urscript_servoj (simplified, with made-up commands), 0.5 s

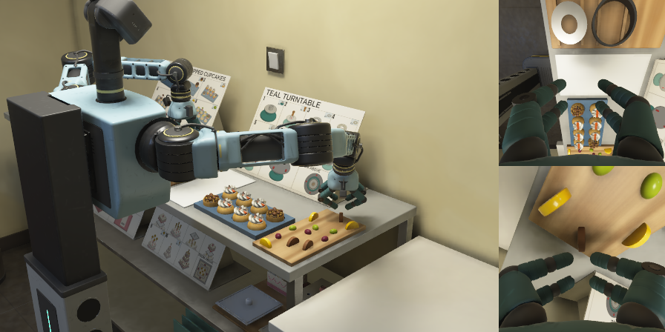R joints 92 35 -113 67 104 -55 -103, 622 -205 40, 21 19 -96, -66 75 0, 19, tips 19 -17 109, 19 18 109, -19 18 109, -19 -18 109. L joints 111 66 -107 119 -81 89 52, 413 255 166, 0 0 -100, 100 0 0, 43, tips 19 30 131, 19 -30 131, -19 -30 131, -19 29 131. Torso joints 710. Base. Camera -552 -1180 774, 60 70 -37, 76 -65 -1
right: servoj([1.6096, 0.6037, -1.9643, 1.1748, 1.8152, -0.9638, -1.7904])
right: rq_move(213)
right: set_thumb([0.019, -0.017, 0.109])
right: set_index([0.019, 0.018, 0.109])
right: set_middle([-0.019, 0.018, 0.109])
right: set_ring([-0.019, -0.018, 0.109])
left: servoj([1.9446, 1.1550, -1.8600, 2.0835, -1.4183, 1.5450, 0.9001])
left: rq_move(156)
left: set_thumb([0.019, 0.030, 0.131])
left: set_index([0.019, -0.030, 0.131])
left: set_middle([-0.019, -0.030, 0.131])
left: set_ring([-0.019, 0.029, 0.131])
set_torso([0.710])
set_base([0.000, 0.000, 0.0000])

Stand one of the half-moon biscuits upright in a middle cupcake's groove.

right: servoj([1.5782, 0.5919, -1.9618, 1.1508, 1.8125, -0.9453, -1.8108])
right: rq_move(212)
left: servoj([1.9447, 1.1526, -1.8588, 2.0841, -1.4170, 1.5453, 0.9029])
left: set_middle([-0.019, -0.029, 0.131])
set_base([0.000, 0.000, 0.0002])
